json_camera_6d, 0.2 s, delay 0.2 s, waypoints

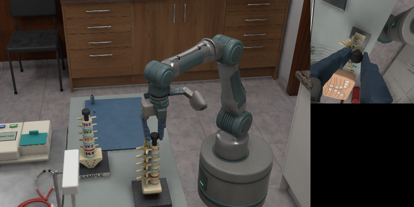R 12 114 1533, 0 84 54, 97 -13 21, 30. Base. Camera 2044, 0 -85 -53
{"arm": {"position": [0.012, 0.114, 1.533], "rotation": [-0.249, -0.522, 0.816, 0.968, -0.134, 0.210], "gripper": 0.030}, "base": [0.000, 0.000, 0.000]}

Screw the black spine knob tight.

{"arm": {"position": [0.011, 0.120, 1.524], "rotation": [0.530, -0.443, 0.723, 0.848, 0.286, -0.446], "gripper": 0.015}, "base": [0.000, -0.001, 0.000]}
